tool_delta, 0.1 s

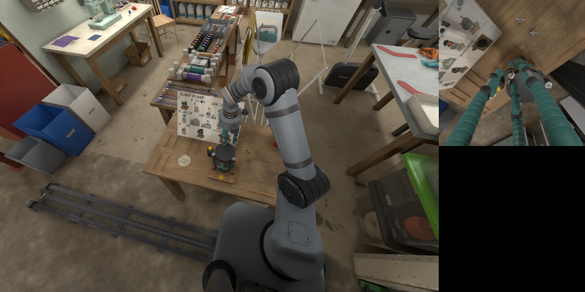R 48 700 487, 0 100 -1, 97 0 -24, 45. Base. Head 15 57. Camera 915, 0 84 54, 100 0 0

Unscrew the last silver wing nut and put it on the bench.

R500499500500500505499 B500500500
